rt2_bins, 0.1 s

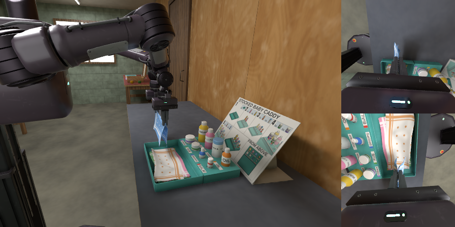R 506 -9 191, 1 0 -100, -98 18 -1, 2. L 541 186 192, 1 0 -100, 98 -18 1, 2. Base. Camera 194 -702 493, 42 85 -32, 90 -44 1

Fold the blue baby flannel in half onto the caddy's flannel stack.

0 128 128 128 128 128 128 255 128 128 128 128 128 128 255 128 126 128
